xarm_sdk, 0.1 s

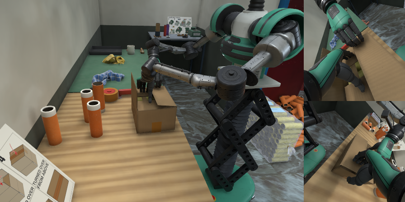R 420 -125 156, 1 1 -100, -1 100 1, 58, tips 15 10 125, 21 84 125, 4 83 125, -14 85 122, -28 86 109. L 489 -8 139, 1 -2 -100, -2 100 -2, 96, tips 15 16 120, 21 -105 124, 4 -108 125, -13 -107 122, -28 -104 102. Base. Camera 641 912 599, -16 -87 -47, -99 17 4
right.set_servo_cartesian([419.7, -125.3, 156.5, 179.6, 0.5, -179.5])
right.set_gripper_position(512)
right.move_thumb(15.3, 10.4, 124.5)
right.move_index(21.4, 83.6, 125.4)
right.move_middle(3.6, 83.0, 124.7)
right.move_ring(-14.1, 84.9, 122.0)
right.move_little(-27.7, 85.8, 109.0)
left.set_servo_cartesian([488.9, -8.3, 138.8, -179.0, 0.5, -179.0])
left.set_gripper_position(850)
left.move_thumb(14.7, 16.3, 120.4)
left.move_index(21.0, -105.5, 124.3)
left.move_middle(4.1, -108.1, 125.2)
left.move_ring(-12.7, -106.6, 121.8)
left.move_little(-27.7, -104.2, 102.3)
base.move(0.0, 0.0, 0.0)

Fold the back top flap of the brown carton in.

right.set_servo_cartesian([418.6, -125.9, 152.5, 180.0, 0.2, -179.5])
right.set_gripper_position(514)
right.move_thumb(15.4, 10.3, 124.5)
right.move_index(21.6, 83.8, 125.5)
right.move_middle(3.7, 83.4, 125.4)
right.move_ring(-13.1, 83.9, 122.0)
right.move_little(-28.2, 86.1, 108.9)
left.set_servo_cartesian([487.6, -6.1, 133.5, -179.8, 0.0, -179.1])
left.move_thumb(16.7, 16.8, 120.4)
left.move_index(21.0, -105.5, 124.4)
left.move_middle(6.0, -104.0, 126.2)
left.move_ring(-12.2, -106.4, 121.8)
left.move_little(-27.6, -104.5, 102.4)
base.move(-0.1, -0.1, 0.0)
